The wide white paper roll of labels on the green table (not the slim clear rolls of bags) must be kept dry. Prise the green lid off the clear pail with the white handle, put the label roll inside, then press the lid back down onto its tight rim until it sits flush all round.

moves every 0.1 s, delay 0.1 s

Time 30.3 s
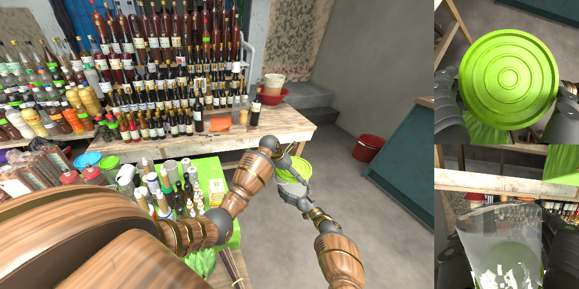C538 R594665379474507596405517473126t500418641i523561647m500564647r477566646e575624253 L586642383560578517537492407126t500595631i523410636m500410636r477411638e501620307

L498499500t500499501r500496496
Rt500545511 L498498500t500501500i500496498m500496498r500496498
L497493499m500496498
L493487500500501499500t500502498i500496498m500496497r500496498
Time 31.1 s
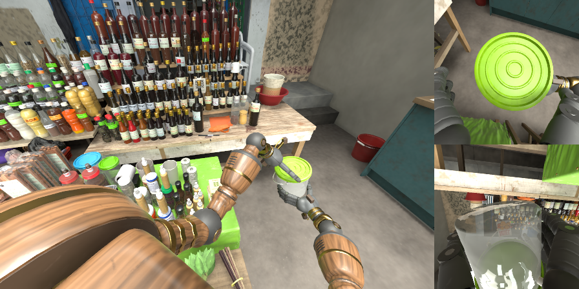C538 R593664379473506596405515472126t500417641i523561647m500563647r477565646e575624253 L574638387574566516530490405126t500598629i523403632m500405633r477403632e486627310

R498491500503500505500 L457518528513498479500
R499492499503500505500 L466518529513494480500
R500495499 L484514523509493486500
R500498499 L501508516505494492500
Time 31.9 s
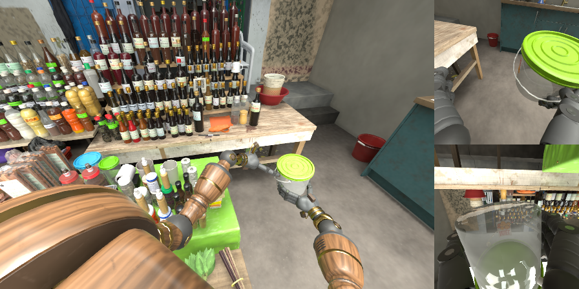C538 R593661379473501596404509473126t500417641i523561647m500563647r477565646e575624253 L565644401587537532536498407126t500598629i523403632m500405633r477403632e470632309

L502490500
L501491499
R499500499t500542511 L502491500
R500502499 L504493501
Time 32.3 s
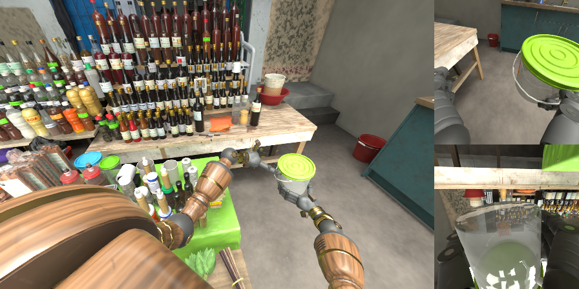C537 R593660379473501596404508473126t500416640i523561647m500563647r477565647e575624253 L566641402587538532535499406126t500598629i523403632m500405633r477403632e471632310

R501503499500500499500 L504495500499499499500
R500503498
L501496499
hold
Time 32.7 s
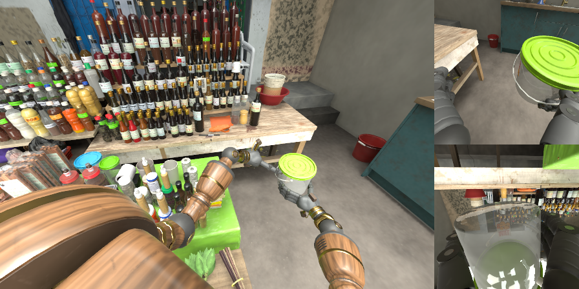C538 R593660379473500596404507473126t500416640i523560647m500562647r477564647e575624253 L566640401587537533535500406126t500597629i523403632m500405633r477403632e472632310

Rt500542511i500473501m500473501
Lt500501499
hold
R497502498 L499495500
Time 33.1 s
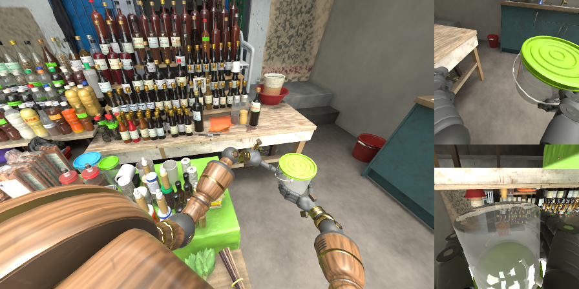C538 R593660379473500596404507473126t500415639i523559647m500561647r477563647e575624253 L566640401587537533535500406126t500597629i523403632m500405633r477403632e472632309

Rt500542512i500475501m500474502 L500494501
L500494502
L501496501
Lt500499501
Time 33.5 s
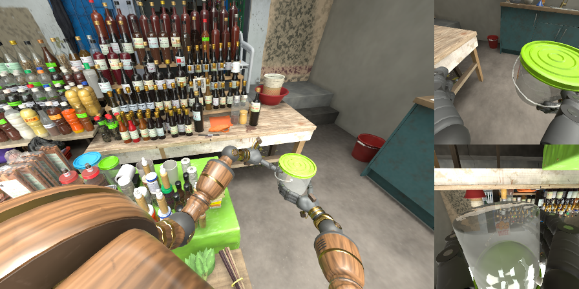C538 R593661379473501596404507473126t500414639i523559647m500561647r477563647e575623253 L566638402587537533535499406126t500599628i523403632m500405633r477403632e472631310

Lt500499502
L500500500
Lt500498502
L501501500t500497502
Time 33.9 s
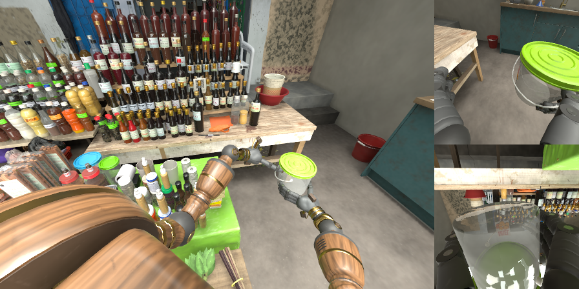C538 R593661379473501596404507473126t500414639i523559647m500561647r477563647e575624253 L566638402587537532535499406126t500600628i523403632m500405633r477403632e472631311

Lt500497502
hold
Rt500541513r500474502 L498502499
L495504498t500497502
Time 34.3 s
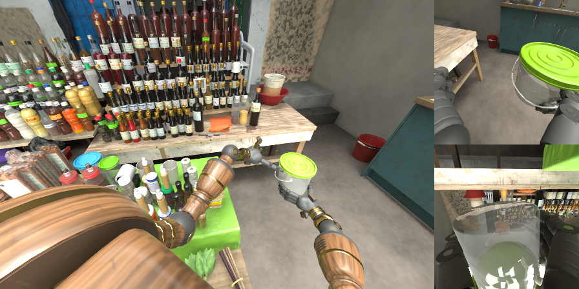C538 R593661379473501596404508473126t500414639i523559647m500561647r477563647e575624253 L566637402587537532535498406126t500598629i523403632m500405633r477403632e472631311

L491506498
Rt500542513i500476501 L490506497
L493508498t500499500
R499499499 L495509498t500501499
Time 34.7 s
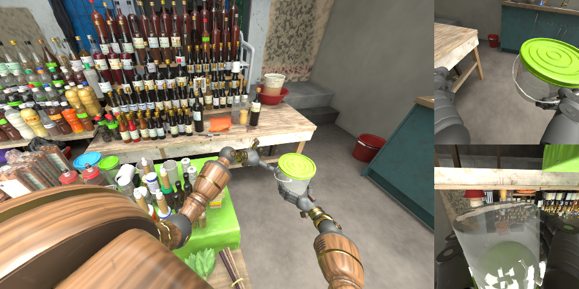C538 R593661379473501596404509473126t500414639i523559647m500561647r477563647e575624253 L563640401587537533536498407126t500596630i523403632m500405633r477403632e469633309

L496509498t500502499
L496508498
L494505498
L492502497
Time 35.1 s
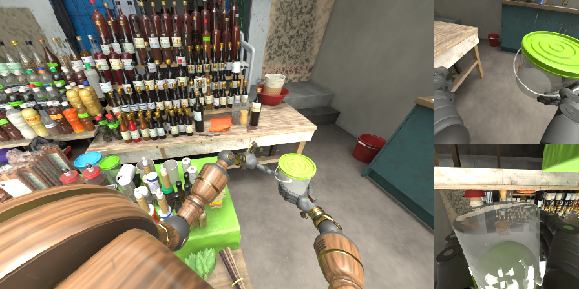C538 R593662379473501596404509473126t500414639i523559647m500561647r477563647e575624253 L561644400587537533536498407126t500598629i523403632m500405633r477403632e466634308

hold
hold
hold
L498500500
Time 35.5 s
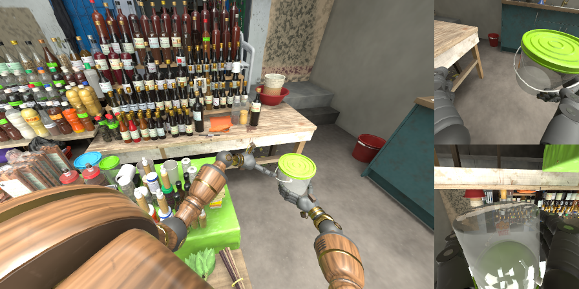C538 R593661379473501596404509473126t500414639i523559647m500561647r477563647e575624253 L560644400587537533536498407126t500598629i523403632m500405633r477403632e465634307

L498499500
L499498499500501501500
L503492498497503505500
R500500500500500499500 L507486498493506511500
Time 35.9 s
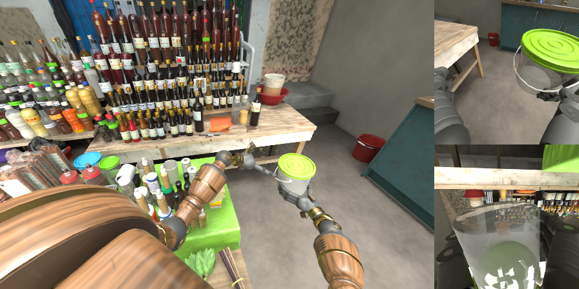C538 R593661379473501596404509473126t500414639i523559647m500561647r477563647e575624253 L560643399586540530534498406126t500598629i523403632m500405633r477403632e466633309

R500499500501500498500 L512480497490507517500
L516478496488506522500
R499498499501500498500 L520478494488504525500
R499499500501500498500 L524480493489502526500
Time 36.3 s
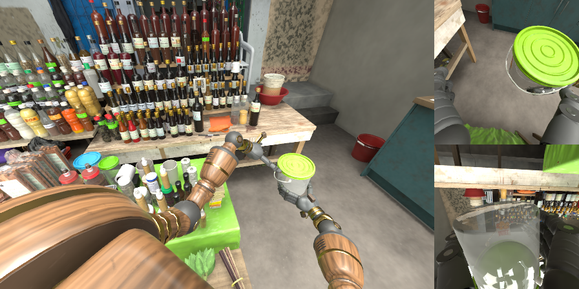C538 R593661379473501596405512473126t500414639i523559647m500561647r477563647e575624253 L566635397572568514528491404126t500598629i523403632m500405633r477403632e482622320

R499499501501500498500 L526481490490500527500
R499498501501500498500 L527481487492498528500
R499498499501500498500 L526480484494497527500
L524480481495496526500
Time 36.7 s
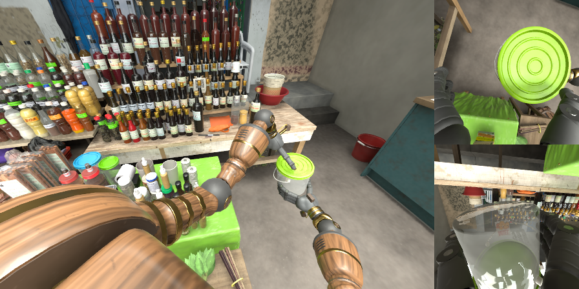C538 R592661379473500596405515473126t500414639i523559647m500561647r477563647e575624253 L577627392539592505534491406126t500598629i523403632m500405633r477403632e505600324

R500499499 L519482480497496523500
R501499499 L515484482499497518500
R500499500 L507491489500498511500
hold
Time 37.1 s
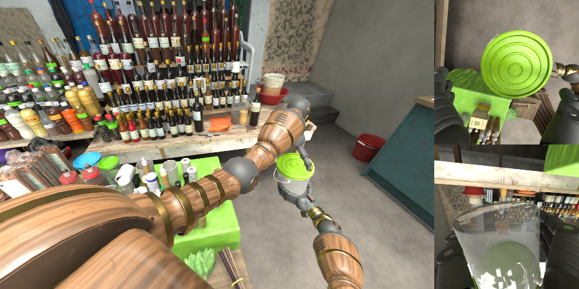C538 R592661379473500596405515473126t500414639i523559647m500561647r477563647e574624253 L583621385512599503540498408126t500598629i523403632m500405633r477403632e517582323

L499499499
R501499499 L502500500
R502500499
hold
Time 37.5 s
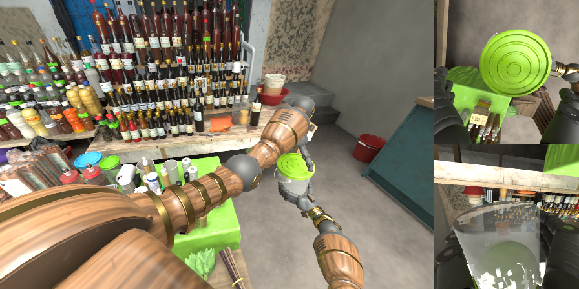C538 R593661379473500596405515473126t500414639i523559647m500561647r477563647e575624252 L583621385512599503540498408126t500598629i523403632m500405633r477403632e518581322

hold
hold
hold
hold
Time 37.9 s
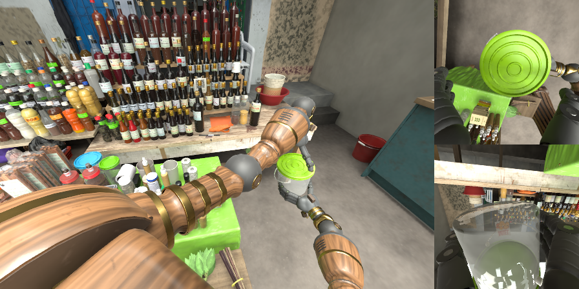C538 R593661379473500596405515473126t500414639i523559647m500561647r477563647e575624252 L583621385512599503540498408126t500598629i523403632m500405633r477403632e518581322

R497499500 L497499499
R495498501 L496498499
hold
hold
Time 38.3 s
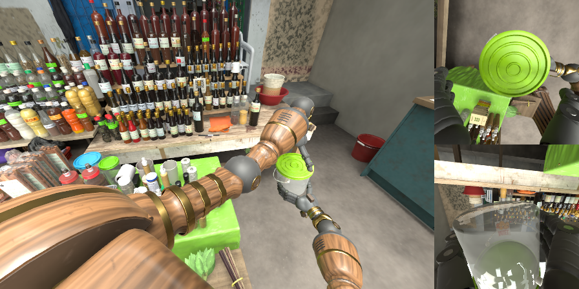C538 R592661380473500596405516473126t500414639i523559647m500561647r477563647e575624253 L583621385512599503540498408126t500598629i523403632m500405633r477403632e518582323

hold
L503504498t500499500i500501500m500499499r500501500
R499499500 L506510497499500499500t500499501i500499500m500501500r500499500
L509515495499500498500t500496503i500501501m500502501r500501501
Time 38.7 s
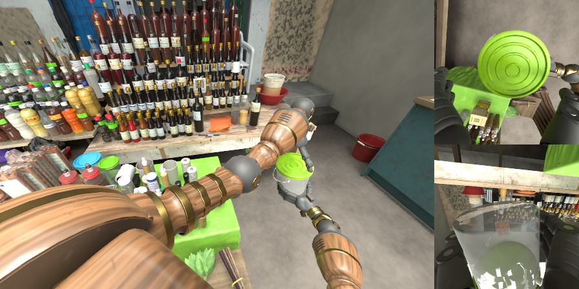C538 R592661380473500596405515473126t500414639i523559647m500561647r477563647e575624253 L584624384513599503540497408126t500597630i523403632m500405633r477403632e518582323

L511517495t500497502i500504502r500504502
R501499499 L510517495500500499500i500502501m500502501r500502501
L507514497t500493505i500503502m500505503r500504502
L503513499t500501500i500500499m500501501r500500499
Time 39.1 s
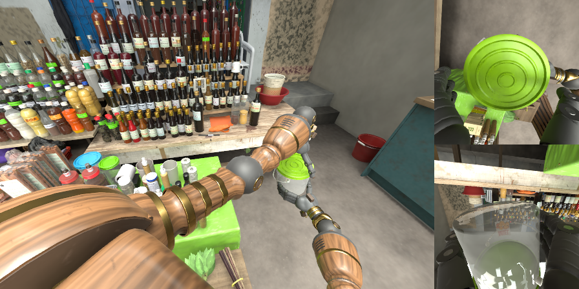C538 R592661380473500596405515473126t500414639i523559647m500561647r477563647e574624253 L588631383514599502540496408126t500594632i523406634m500408635r477406634e519582321

R499500500t500541512r500473502 L501509500t500497503i500503502m500503502r500503502
Lt500500501i500502501m500502502r500503502
L500501500t500490507i500510507m500511508r500511508
Lt500488508i500511507m500512508r500512508
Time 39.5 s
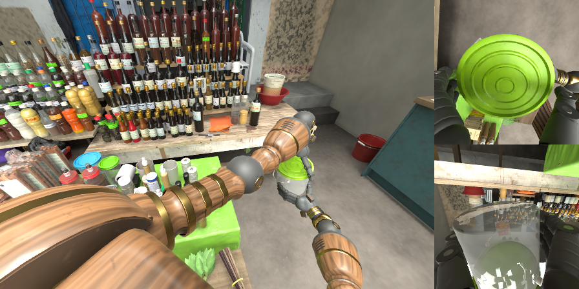C538 R592661379473500596405515473126t500414639i523559647m500561647r477563647e575624253 L588634383514599502540496408126t500591635i523410636m500412638r477411637e519581321

Lt500487509i500513509m500513508r500513508
Lt500499501i500512507m500500499r500512506
L499500499t500501499i500512505r500499500
R499497499 Lt500490505i500502500m500507503r500501500
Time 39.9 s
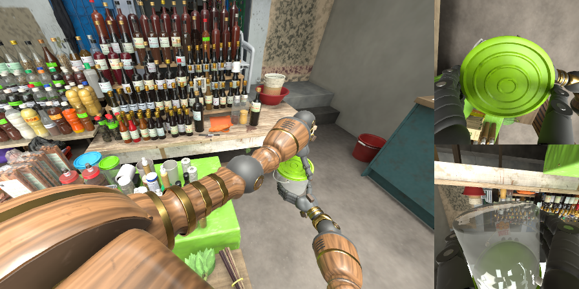C538 R592661379473500596405515473126t500414639i523559647m500561647r477563647e574624253 L588634383514599503540497409126t500588638i523420643m500416640r477420643e519581321

L500500498t500480509i500503501m500511506r500505502
L501500499t500472511i500507503m500515507r500511504
L501500500i500510504
R501498500 L499493500m500516507
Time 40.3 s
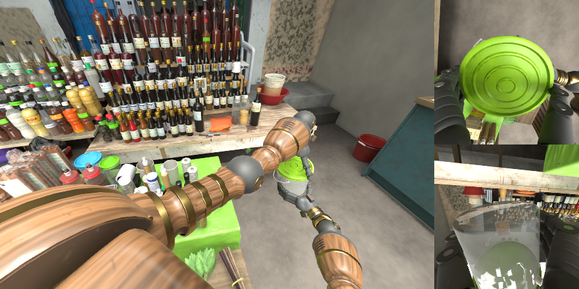C538 R592661379473500596405515473126t500414639i523559647m500561647r477563647e575624253 L589633382514599502540496408126t500584640i523419642m500416641r477420643e519581321

L497485499t500476509r500511505
L493478500500499499500
R499500499500500499500 L489477501500499497500
R498499500501499497500 L480484502501498495500
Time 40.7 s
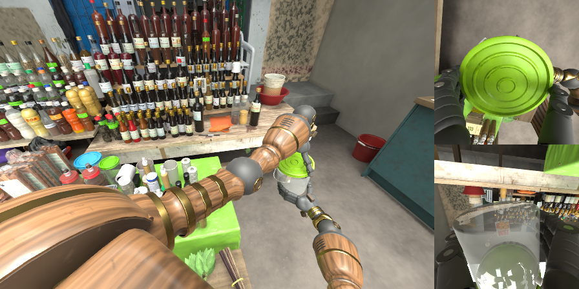C538 R592661379473500596405516473126t500414639i523559647m500561647r477563647e574624253 L586625383516599503541496409126t500584640i523420643m500416641r477420643e518585321

R498499501501499495500 L474492501501498494500
R499499501501499494500 L471496501501497494500
R499498501502498491500 L465498502502496494500
R499498501503498488500 L458503501503496493500
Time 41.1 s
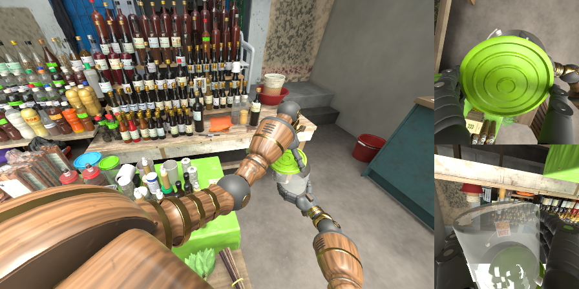C538 R591661380471501596408526472126t500414639i523559647m500561647r477563647e575623254 L573623384526596506545494411126t500584640i523420643m500416641r477420643e509602319

R499498502504497486500 L453508502503495494500
R499499502504497484500 L449513503503494496500
R500498502504497482500 L448518503502494498500
R499498501504497482500 L448523503502494501500
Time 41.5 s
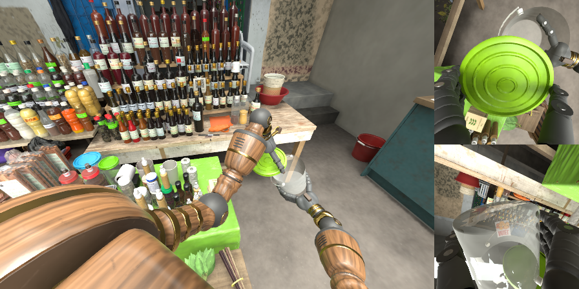C538 R591661381467503594418549470126t500414639i523559647m500561647r477563647e577620256 L552629385532594513552495414126t500584640i523420643m500416641r477420643e493619316

R498498502504497483500 L449527504501494504500
R498500503504496483500 L451530503499494506500
R499499503505496483500 L452530501497494507500
R500498502505497483500 L452530499495495509500
